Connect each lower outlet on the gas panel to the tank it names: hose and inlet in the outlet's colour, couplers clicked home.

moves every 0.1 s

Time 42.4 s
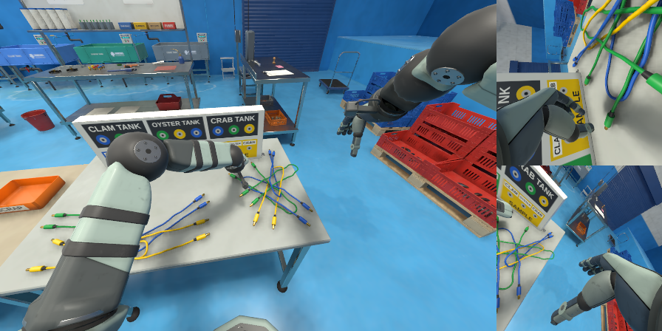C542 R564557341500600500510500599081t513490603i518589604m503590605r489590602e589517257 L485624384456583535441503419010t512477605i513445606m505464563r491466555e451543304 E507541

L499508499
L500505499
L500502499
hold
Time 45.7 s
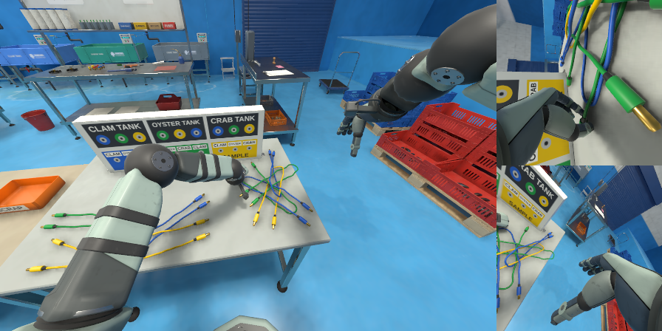C542 R564557341500600500510500599081t513490603i518589604m503590605r489590602e589517257 L485637383458584534442504419006t512475605i513449606m505464563r491466555e453552307 E507541

Lt500495500i501506500
Lt500495500i500506500
Lt500495500i500506500
Lt500497500
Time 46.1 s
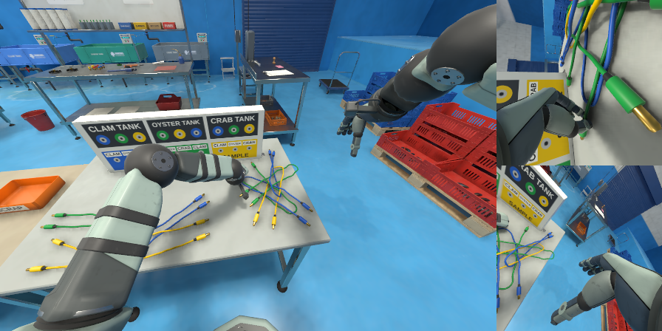C542 R564557341500600500510500599081t513490603i518589604m503590605r489590602e589517257 L485637383458584534442504419000t512471605i513453606m505464563r491466555e452552307 E507541

Lt501491497i502511496m500500499
Lt502482493i503519492m500500497r500500497
Lt502478491i504522490
Lt501484495i502515494m500500497
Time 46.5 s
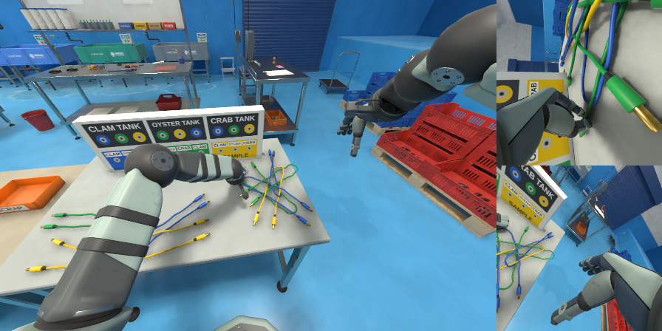C542 R564557341500600500510500599081t513490603i518589604m503590605r489590602e589517257 L485637383458584534442504419000t512470604i515456606m505464560r491466553e453552307 E507541

Lt501487496i501513495m500500497r500500498
Lt501488496i501512495r500500498
Lm500500497r500500498
Lr500500498
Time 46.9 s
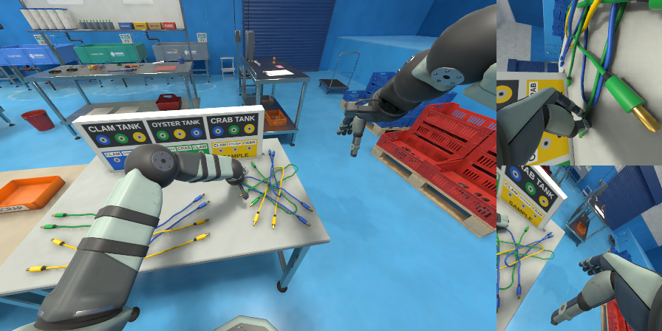C542 R564557341500600500510500599081t513490603i518589604m503590605r489590602e589517257 L485638383458584534442504419000t512470605i514455606m505463556r491466551e452552307 E507541

Lm500500498
Lt502492498i502508497m500500501
Lt501499499i500499499m500500504r500500503
Lt501505500i499492499m500500505r500501505
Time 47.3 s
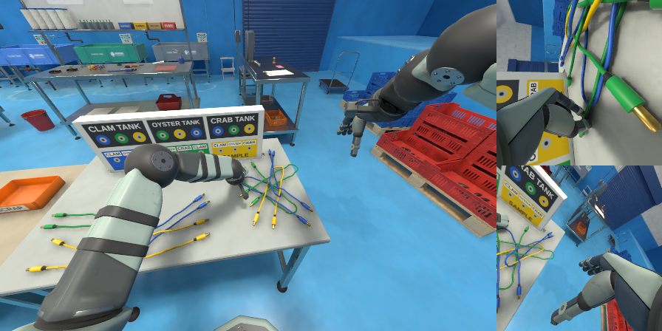C542 R564557341500600500510500599081t513490603i518589604m503590605r489590602e589517257 L485637383458584534442504419000t512470604i514453606m505464558r491466551e453552307 E507541

Lt501506500i499491499m500500505r500500505
Lt501506500i499491499
Lt500504500i499496500
Lt500503500
hold
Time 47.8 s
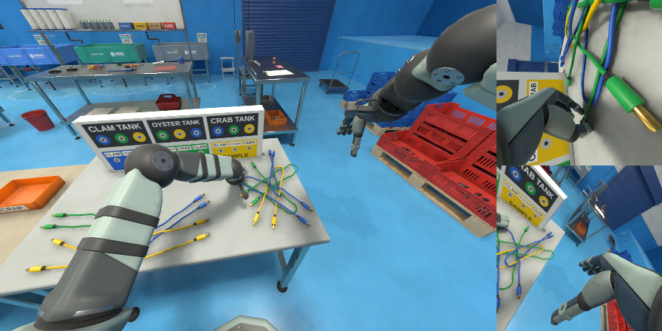C542 R564557341500600500510500599081t513490603i518589604m503590605r489590602e589517257 L485638383458584534442504419010t512477604i513445605m505464562r491466555e452552307 E507541

L500499499t500500501
L500498499t500499500
L500498499500501500500t500495500i500503500
Lt500494500
Li500504500
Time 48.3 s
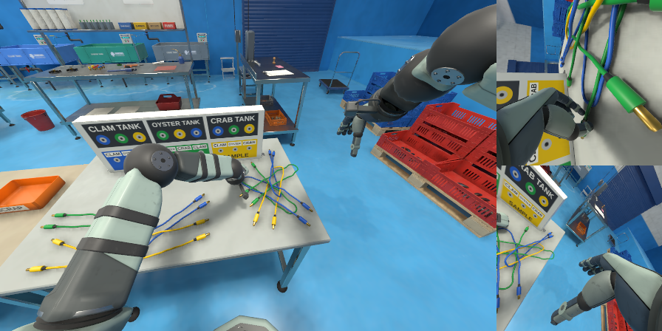C542 R564557341500600500510500599081t513490603i518589604m503590605r489590602e589517257 L485637383458584534441503419006t512473605i513447605m505464562r491466555e452551307 E507541

Lt500495500i500504500
Lt500495500i500504501
Lt500495500i500504500
Li501506500
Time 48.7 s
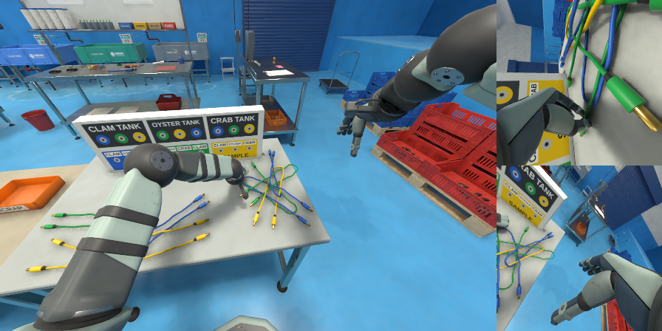C542 R564557341500600500510500599081t513490603i518589604m503590605r489590602e589517257 L485637383458584534441504419000t512469605i513450606m505464562r491466555e452551307 E507541

Lt501492497i502509497
Lt502484494i503516494m500500498r500500498
Lt503477491i504522490m500500497
Lt502478491r500500498
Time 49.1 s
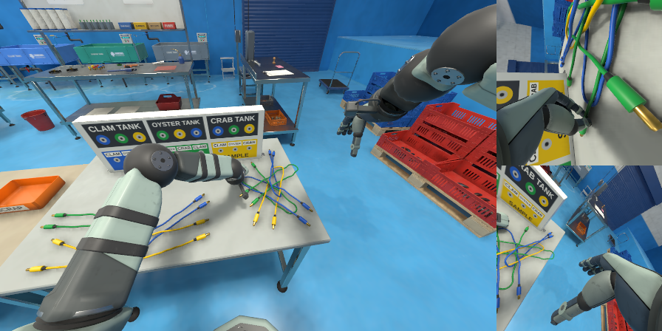C542 R564557341500600500510500599081t513490603i518589604m503590605r489590602e589517257 L485637383458584534441504419000t513467605i514452606m505463560r491466554e452551307 E507541

Lt502478491m500500497r500500498
Li504522490r500500498
Lt502478490i504523489m500500497r500500498
Lt503476490i505524489r500500498
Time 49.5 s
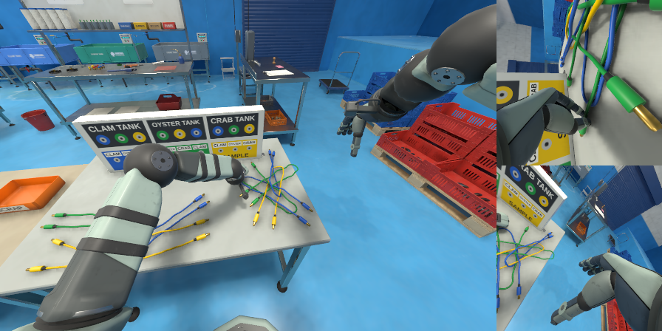C542 R564557341500600500510500599081t513490603i518589604m503590605r489590602e589517257 L485637383458584534441504419000t513467605i514452606m505463557r491466551e452551307 E507541

L499496499t502476489i504525488m500500497r500500498
L499493498r500499498
L499486498501498501500t503476489m500500498r500499498
L497480499501497501500
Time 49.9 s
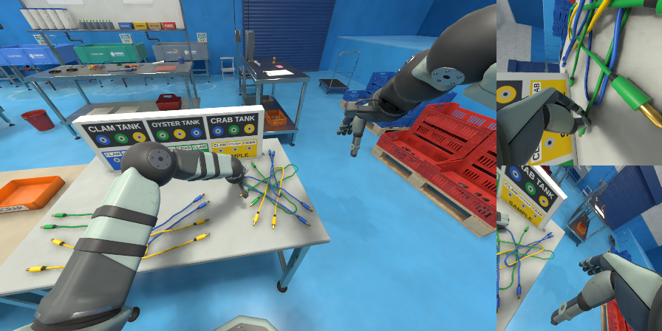C542 R564557341500600500510500599081t513490603i518589604m503590605r489590602e589517257 L485634383457584534442504419000t513467605i514452606m505463554r491465549e452549306 E507541

L492476499502497501500
L484475499502496501500m500499499r500499499
L474477499502495501500
L465481498502495501500
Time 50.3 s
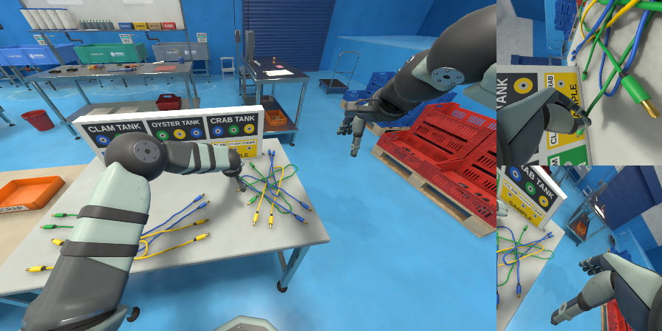C542 R564557341500600500510500599081t513490603i518589604m503590605r489590602e589517257 L479624383454582534447505416000t513467605i514452606m505462553r491464548e449543304 E507541

L459487498502496501500
L455491499502496501500e470494495
L452494499502496501500
L452495499502497501500
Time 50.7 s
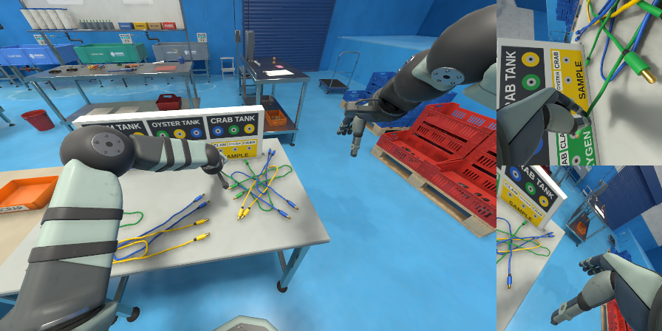C542 R564557341500600500510500599081t513490603i518589604m503590605r489590602e589517257 L460620382451580533452507413000t513467605i514452606m505462553r491464548e437539301 E507541

L453495498502497501500
L454494498
L461494499501501501500
L470496501501505500500
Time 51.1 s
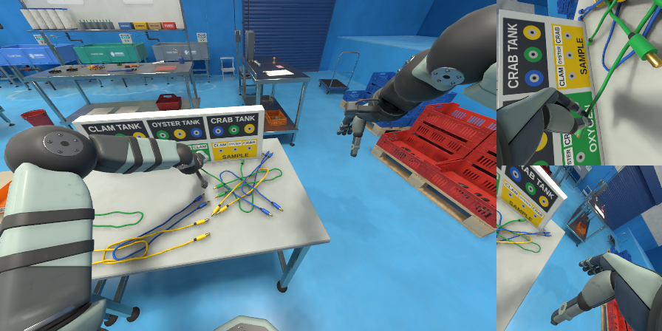C542 R564557341500600500510500599081t513490603i518589604m503590605r489590602e590517257 L442618382449579534453508412000t513467605i514452606m505462553r491464548e425537296 E507541

L480497503501510500500
L490498504500515500500
L499498505500520500500e478509494
L504498506500525500500
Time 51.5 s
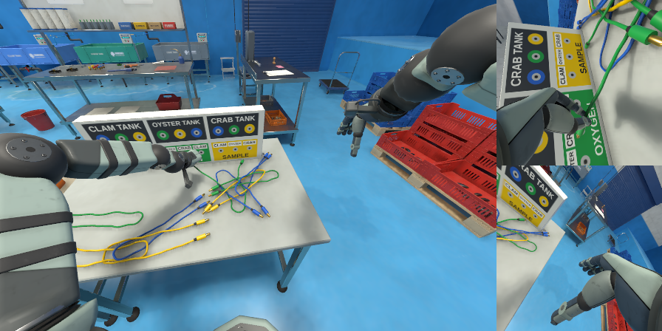C542 R564557341500600500510500599081t513490603i518589604m503590605r489590602e590517257 L436617384457579544436508423000t513467605i514452606m505462553r491464548e415538292 E507541

L506499507501527500500
L507499508501527500500
L508499508500527500500
L507499508500526500500
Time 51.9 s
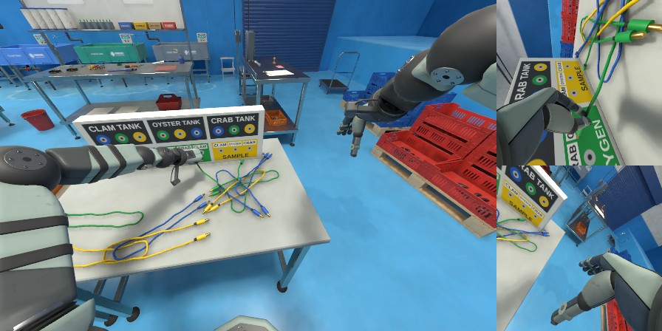C542 R564557341500600500510500599081t513490603i518589604m503590605r489590602e590517257 L440618388477579557412508454000t513467605i514452606m505462553r491464548e410543292 E507541

L506501508500523500500
L505503508500519500500
L504504508500514500500
L502504506500510500500
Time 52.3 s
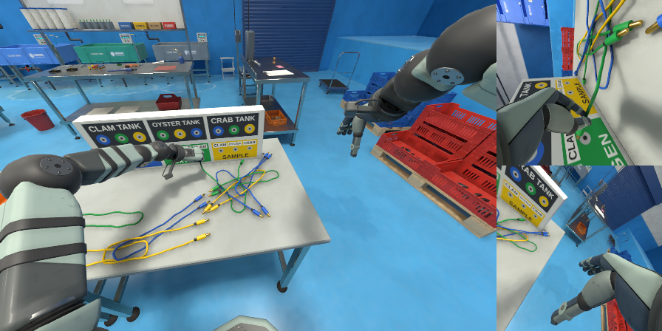C542 R564557341500600500510500599081t513490603i518589604m503590605r489590602e590517257 L442619392494579562402508481000t513467605i514452606m505462553r491464548e411551297 E507541

L501503504
L500502502
L500501500500500499500
hold
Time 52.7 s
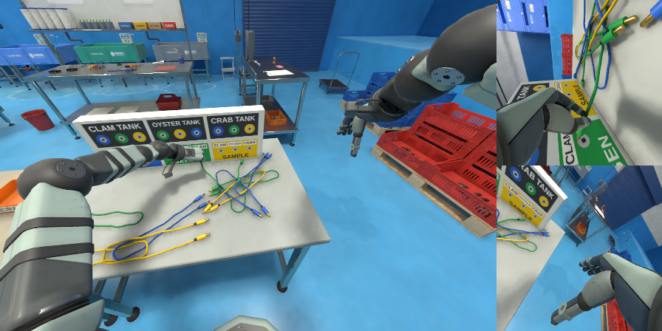C542 R564557341500600500510500599081t513490603i518589604m503590605r489590602e590517257 L442620394497579562402509485000t513467605i514452606m505462553r491464548e412554298 E507541

L500499499
hold
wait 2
L501499499
hold
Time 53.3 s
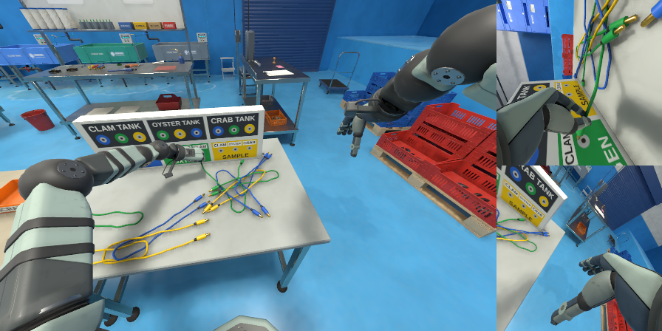C542 R564557341500600500510500599081t513490603i518589604m503590605r489590602e590517257 L443620394498579562402509485000t513467605i514452606m505462553r491464548e412554298 E507541

L501499498
hold
hold
L500500500
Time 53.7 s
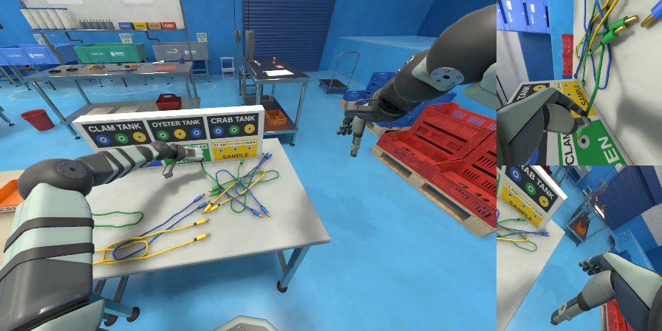C542 R564557341500600500510500599081t513490603i518589604m503590605r489590602e590517257 L443621394498579562402509485000t513467605i514452606m505462553r491464548e412554298 E507541

L500502502
L500504503
L499505504
L499504503
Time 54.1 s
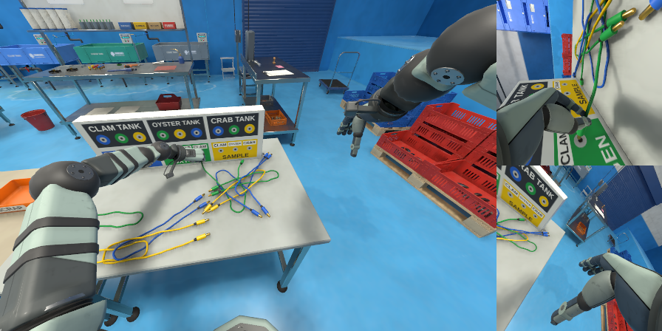C542 R564557341500600500510500599081t513490603i518589604m503590605r489590602e590517257 L442623396498579562402509485000t513467605i514452606m505462553r491464548e413557300 E507541

L499502502
hold
hold
hold
L500499500
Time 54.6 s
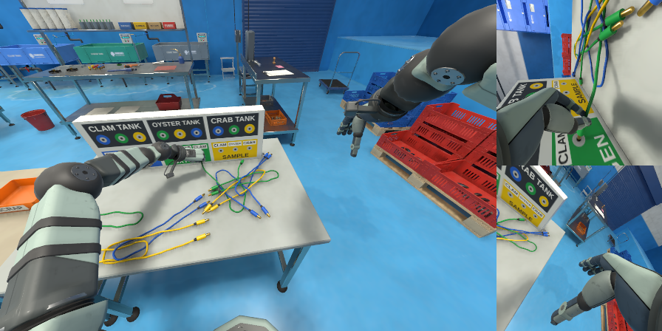C542 R564557341500600500510500599081t513490603i518589604m503590605r489590602e590517257 L442623396498579562402509485000t513467605i514452606m505462553r491464548e414558300 E507541

L500499502
L500498504
L500497504
L499497503
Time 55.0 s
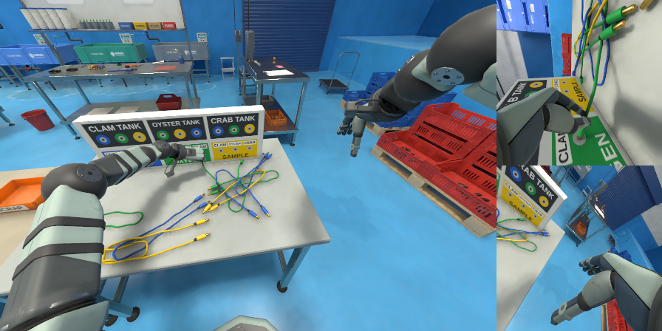C542 R564557341500600500510500599081t513490603i518589604m503590605r489590602e590517257 L442623398498579561402509485000t513467605i514452606m505462553r491464548e415560301 E507541

L498494504501498501500
L498493504501497501500
L498493503501497500500
L498496503
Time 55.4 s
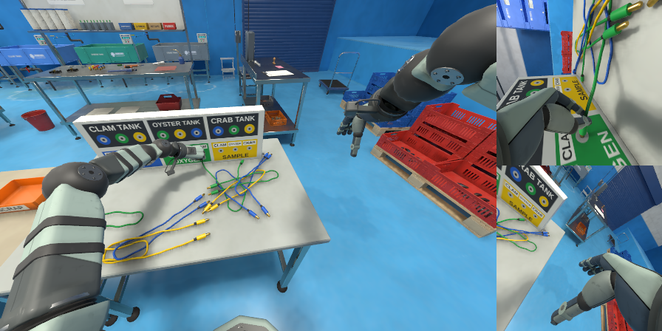C542 R564557341500600500510500599081t513490603i518589604m503590605r489590602e589517258 L441621399496579561402509482000t514466605i514452606m505462553r491464548e415559302 E507541

hold
hold
hold
L497498503503499501500t502471484i505530483r500500499
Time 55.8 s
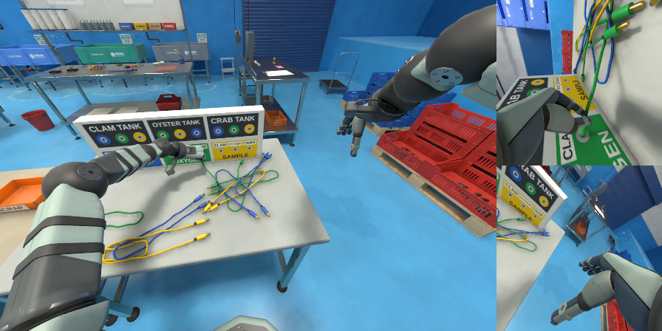C542 R564557341500600500510500599081t513490603i518589604m503590605r489590602e589517258 L442621399496579561402509482000t514466605i514452606m505462553r491464548e415559302 E507541

L497498504505499501500t502470483i505531482
L496497505506499501500t502470483
L496498503506499501500i506532482
L496497505506499501500
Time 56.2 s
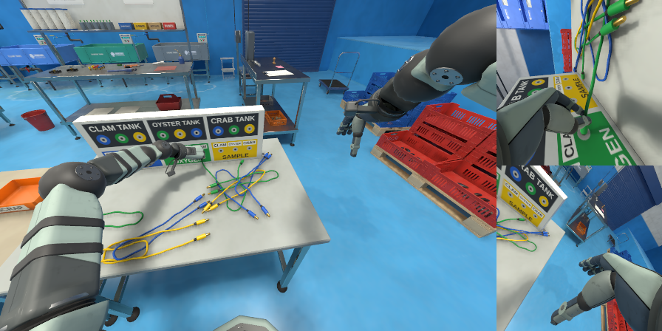C542 R564557341500600500510500599081t513490603i518589604m503590605r489590602e589517258 L441621400494575566402508482000t514466604i514451606m505462553r491464547e414558301 E507541

L495497507505499500500
L494498510
L493498512
L493498514
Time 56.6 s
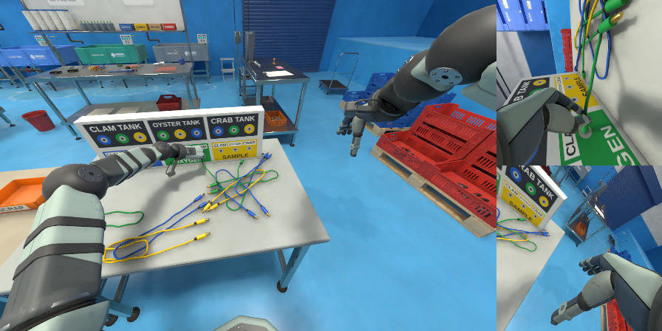C541 R564557341500600501510499599081t513490603i518589604m503590605r489590602e589517259 L440621402495573568402509483000t517465604i514450606m505462553r491464547e415560303 E507541

L493497514502498501500
L492497513
hold
hold
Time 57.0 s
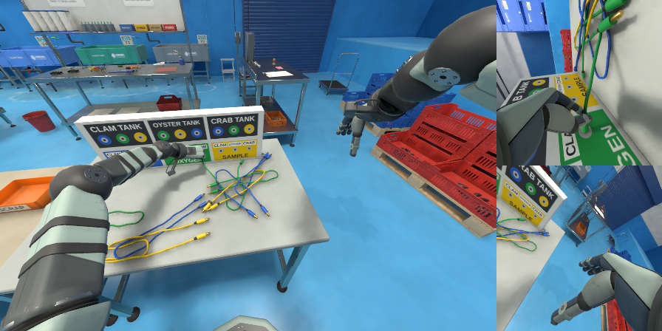C541 R564557342500600501510499599081t513490603i518589604m503590605r489590602e589518260 L440621403495573568402508484000t518465604i514451606m505462553r491464547e415562304 E507541

L491497513503497500500t500468481i507536478
L491497514504497500500t500466479i507538475
L490497514505497501500t501466478i507538474
L489496514t500466478i507536475
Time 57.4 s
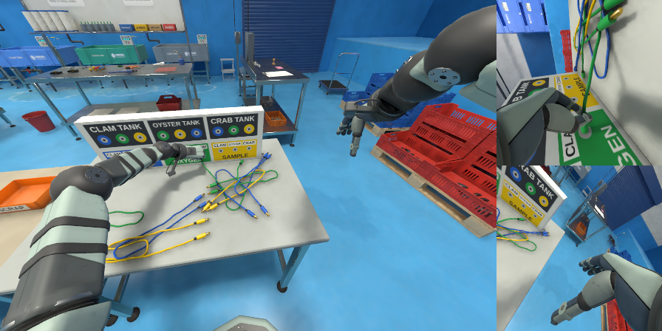C541 R564557342500600501510499599081t513490603i518589604m503590605r489590602e589518259 L440621403495572569402508484000t519464604i515453606m505462553r491464547e415562304 E507541

L488495514505496501500
L487496514
hold
hold
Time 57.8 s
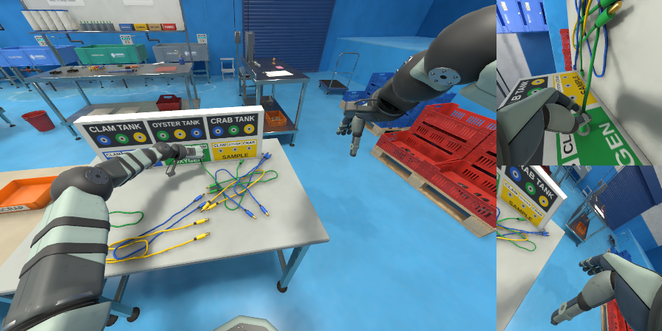C541 R564557342500600500510500599081t513490603i518589604m503590605r489590602e589517259 L439622403494571570402508484000t518463604i515454605m505462553r491464547e415563303 E507541

hold
hold
hold
Rm500499500
Ri498500500m500487500r500493501
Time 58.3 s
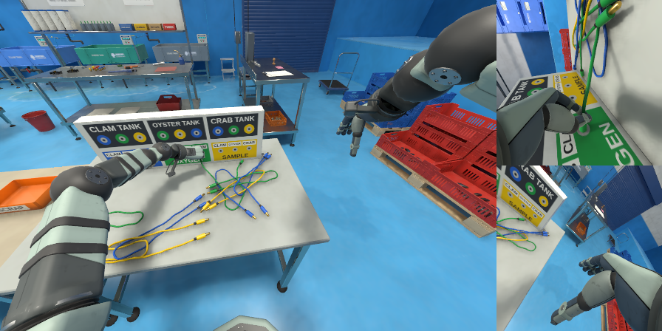C541 R564557341500600500510499599081t513490603i518589604m503589605r489590602e589517259 L439622403494571570402508484000t518463604i515454605m505462553r491464547e415563304 E507541

Ri497500500m500460488r500468497
Ri496500500m501454471r501447475
Ri497500500m502465461r502455458
Rm502485469r501477462
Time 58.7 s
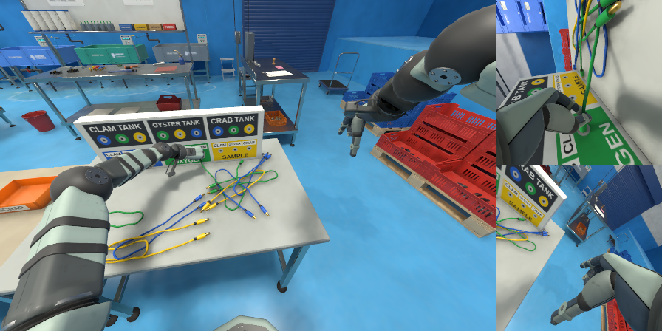C541 R564557341500600500510499599062t513490603i514589604m505539572r491535571e589517259 L439622403494571570402508484000t518463604i515454605m505462553r491464547e415563303 E507541

Rr501495479
hold
Rr501500495
R499501500t500503501i500497501r500501496 L492493507t500470481i504532479r500500501
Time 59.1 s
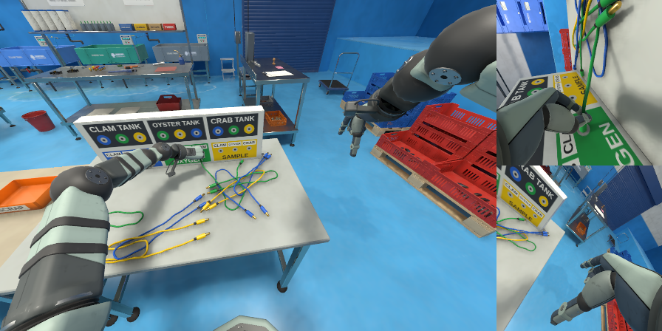C541 R564557341500600500510500599061t513490603i513589604m505537563r492533557e589517259 L439622403494571570402508484000t518463604i515454605m505462553r491464547e415563303 E507541

R500502498500498499500t500507501i499494501 L495493501t498486492i502517491m500501504r500501504
R504504495500495498500t500510501i500491501 L496493498t495506500i499499499m500500506r500501506
R508507489500492496500t500511500i500490500 Lt495514501i498491500m500501508r500500506
R514510483500489495500t500510500i500490500 Lt496515501i498491500r500501505
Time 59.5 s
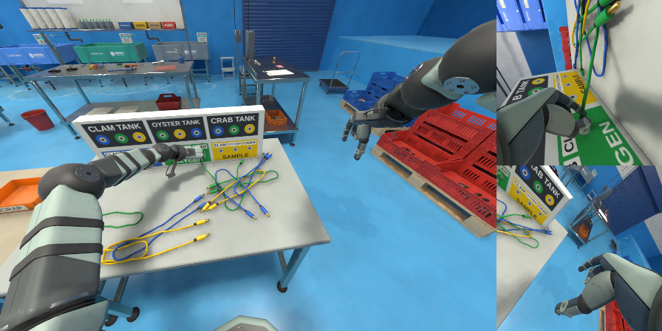C542 R567560338504600500502500600043t513501604i513577605m505537563r491534555e593518255 L439622401493570571402508482003t514471604i514448605m505463560r491465553e414559300 E507541

R519514479501486493500t500510500i500490500 Li498492500
R522517478501484492500t500511500i500489500 L499494500t499504500i497495500
R523519478500483492500t500511500i500489500 L500494500t500499500
R519516481500485493500t500510500i500489500 L500490499500502500500i499500500
